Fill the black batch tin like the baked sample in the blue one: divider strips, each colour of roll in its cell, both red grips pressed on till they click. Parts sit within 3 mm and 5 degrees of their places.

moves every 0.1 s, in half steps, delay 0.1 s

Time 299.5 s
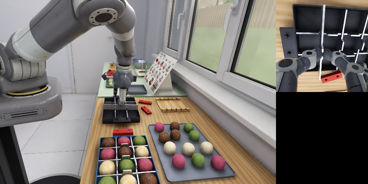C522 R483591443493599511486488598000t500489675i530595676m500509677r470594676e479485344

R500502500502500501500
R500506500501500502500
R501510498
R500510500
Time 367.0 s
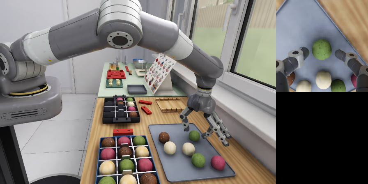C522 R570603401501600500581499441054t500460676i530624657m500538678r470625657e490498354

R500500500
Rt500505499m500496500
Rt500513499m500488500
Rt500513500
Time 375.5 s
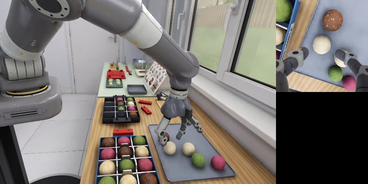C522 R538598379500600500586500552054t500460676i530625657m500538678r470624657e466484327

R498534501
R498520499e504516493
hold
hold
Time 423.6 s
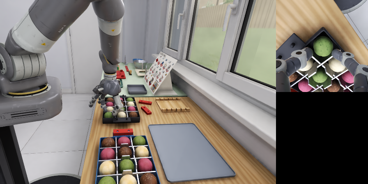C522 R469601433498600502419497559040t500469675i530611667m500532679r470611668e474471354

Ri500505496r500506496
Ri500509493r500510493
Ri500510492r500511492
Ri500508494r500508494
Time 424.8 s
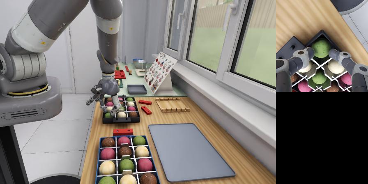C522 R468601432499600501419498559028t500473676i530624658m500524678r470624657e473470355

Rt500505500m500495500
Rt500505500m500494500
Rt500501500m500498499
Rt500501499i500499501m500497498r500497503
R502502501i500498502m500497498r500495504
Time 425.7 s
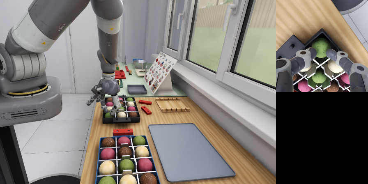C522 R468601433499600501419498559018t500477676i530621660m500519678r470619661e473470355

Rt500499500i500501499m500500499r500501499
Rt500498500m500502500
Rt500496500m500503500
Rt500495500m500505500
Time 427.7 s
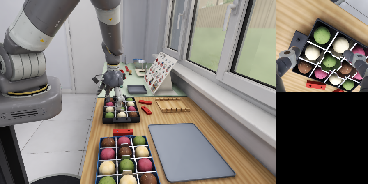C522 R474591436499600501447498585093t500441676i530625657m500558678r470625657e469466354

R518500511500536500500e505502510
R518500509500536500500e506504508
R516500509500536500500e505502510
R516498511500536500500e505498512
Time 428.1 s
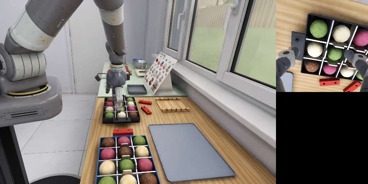C522 R478591439499600501473498596095t500440676i530625657m500558678r470625657e470466356

R518498511500536500500e505498512
R518500509500538500500e503500511
R518500509500538500500e503500511
R518500511500536500500e503500511
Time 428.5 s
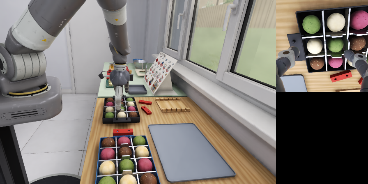C522 R481591441499600501502499600096t500440676i530625657m500558678r470625657e471466359

R518500509500536500500e505500512
R518500509501536498500e505500512
R518500511501536498500
R518500511500536500500
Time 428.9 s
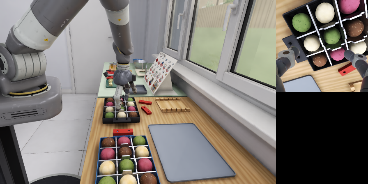C522 R485591443500600501530499595096t500440676i530625657m500558678r470625657e472466361

R518500511500536500500
R518500509500538500500
R518500509500538500500
R516500511502536501500
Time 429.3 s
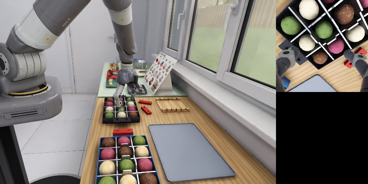C522 R490591446500600501559499581096t500440676i530625657m500558678r470625657e473466366

R518500511502536501500e504504507
R518500509500536500500e505504510
R518500511501536498500e505502512
R518498511501536498500
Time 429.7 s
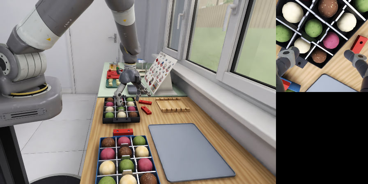C522 R494591448501600501579499561096t500439676i530625657m500558678r470625657e474466368

R518498509500536500500
R518500509500538500500
R516500511500538500500
R518500511500536500500
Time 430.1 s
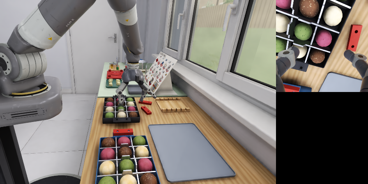C522 R497591450501600501592499539096t500439676i530625657m500558678r470625657e475466370

R518500511500536500500e507504510
R518500509500536500500e506506508
R518500509500536500500e503502511
R518500511501536498500e502500513
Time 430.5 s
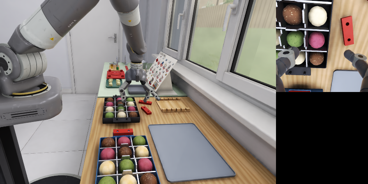C522 R501591452501600500599499511096t500439676i530625657m500558678r470625657e476467373

R518500511501536498500
R518500509500538500500
R518498509500538500500
R518500511500536500500
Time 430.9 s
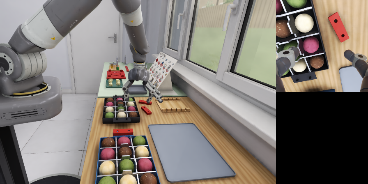C522 R505591455501600500598499482096t500439676i530625657m500558678r470625657e477467377

R518500511500536500500
R518500509501536498500e505506510
R518500509501536498500
R518500509500536500500
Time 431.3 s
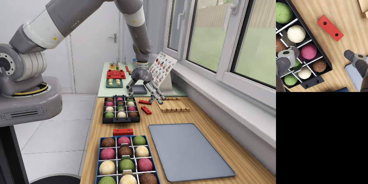C522 R509591457502600499590498456096t500439676i530625657m500558678r470625657e478468380

R518500511500536500500
R516500511500536500500
R516500509501536498500
R516502509501534498500
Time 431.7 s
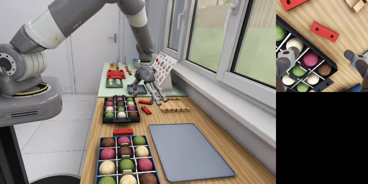C522 R513591459501600499573499432096t500439676i530625657m500558678r470625657e479469383

R516504509500532500500e507508510
R516506509500532500500e510512509
R514510508500530500500
R510516507500524500500
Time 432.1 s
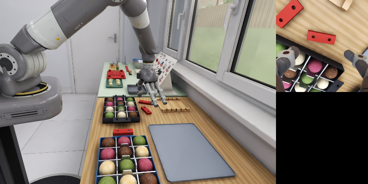C522 R516592461501600499554498416096t500439676i530625657m500558678r470625657e480470386

R508520507501518498500
R505514504
R502504501500502500500
hold
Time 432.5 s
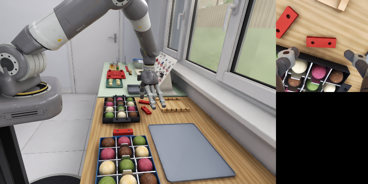C522 R518596462501600498544498410096t500439676i530625657m500558678r470625657e481472389

hold
R500520500
R502540501
R503550503
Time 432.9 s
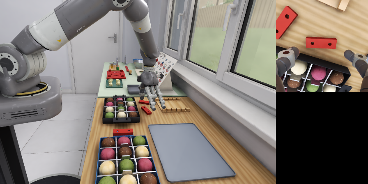C522 R518599462501600498544498410096t500439676i530625657m500558678r470625657e482473389

R501546502
R500536500
R501526498e511516497
R500514500
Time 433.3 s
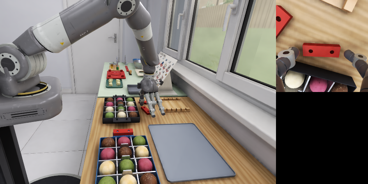C522 R518608463501600498544498410096t500439676i530625657m500558678r470625657e485478392

hold
hold
Rt500505500m500496500
Rt500513500m500488500
hold
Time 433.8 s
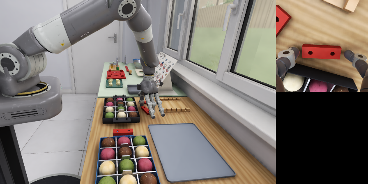C522 R518609463501600498544498410095t500440676i530625657m500558678r470625657e486480392

Rt500502500i500499501m500496500r500499501
Rt500509499i500496504m500482498r500496504
Rt500522497i500493506m500463492r500493506
Rt500531494i500492507m500453487r500492507
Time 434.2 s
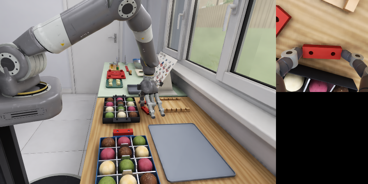C522 R518609463501600498544498410080t500447676i530624658m500550678r470624657e486480392

Ri500490508r500490508
Rt500536492i500493505m500450485r500493505
Ri500494504m500450484r500494504
Ri500496503r500496503
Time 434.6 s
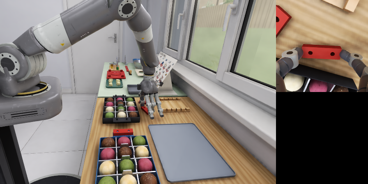C522 R518609463501600499544498410077t500448676i530613667m500548678r470613667e486480391

R500496500i500495503r500495503
R500474500
R498450499i500498501r500498501
R497430497i500497502r500497502
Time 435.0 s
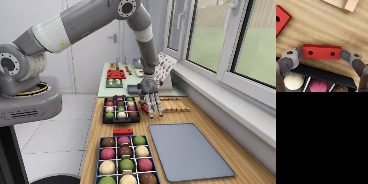C522 R518607463501600499544498410077t500448676i530606671m500548678r470606671e486479391

R496426493500496500500i500496502m500451485r500496502
R487442482500484500500e476468468
R475468470499472502500e480476461
R471488463499466502500i500497501r500497501e481480463
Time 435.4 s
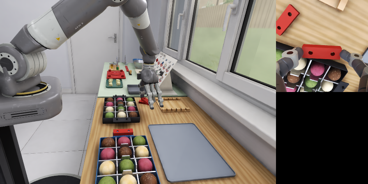C522 R516592460502600499552498414077t500449676i530602674m500548678r470602673e478469384

R469496462500464500500
R467500461500466500500t500534493i500496502r500496502
R470500460499466502500i500496502r500496502
R469500462499466502500
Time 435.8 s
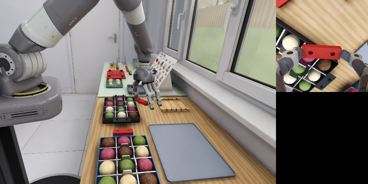C522 R510591452502600499570498429077t500448676i530599675m500548678r470599674e475465379

R469500462499466502500
R469500462500466500500e485490465
R467500461500466500500
R467500461499466502500
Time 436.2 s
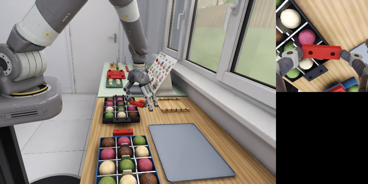C522 R503591444502600500587498450077t500448676i530596676m500548678r470596676e471462372

R469500462499466502500
R469500462499466502500t500535492i500499500m500450484r500498500
R469500462500466500500
R469500462498466499500e476492466
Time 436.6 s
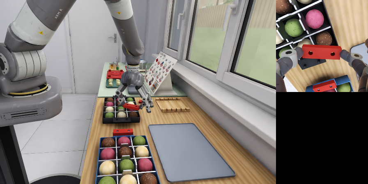C522 R496591436501600500597499475077t500448676i530595676m500548678r470595676e466459365

R469500462498466501500e479494465
R469502462499466502500
R471506464499468502500
R477516472499476502500
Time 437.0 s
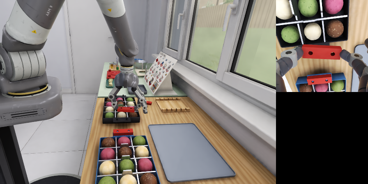C522 R490591427502600500600498501077t500448676i530595676m500548678r470594676e461457357

R487526482500484500500
R494520492
hold
hold
